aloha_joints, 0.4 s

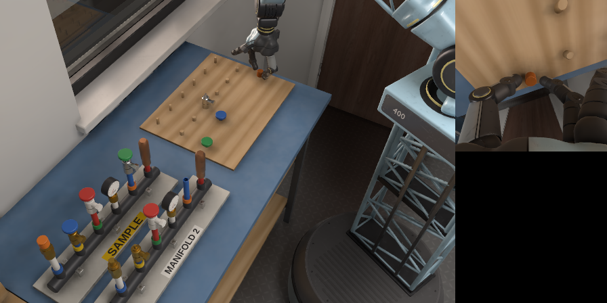R joints 72 59 -19 101 41 24 -30, 100 -666 38, -1 -5 -100, 0 -100 5, 34, tips 0 -30 175, 30 122 159, 0 27 177, -30 123 158. Torso joints 710. Base. Camera 1024 362 1154, -40 -52 -75, -81 59 2
[1.253, 1.030, -0.332, 1.765, 0.715, 0.419, -0.519, 0.22, 0.000, -0.030, 0.175, 0.030, 0.122, 0.159, 0.000, 0.027, 0.177, -0.030, 0.123, 0.158, 0.710, 0.000, 0.000, 0.000]

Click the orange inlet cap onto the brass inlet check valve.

[1.256, 1.033, -0.328, 1.765, 0.717, 0.413, -0.521, 0.20, 0.000, -0.027, 0.176, 0.030, 0.125, 0.157, 0.000, 0.025, 0.178, -0.030, 0.124, 0.156, 0.710, 0.000, 0.000, 0.000]
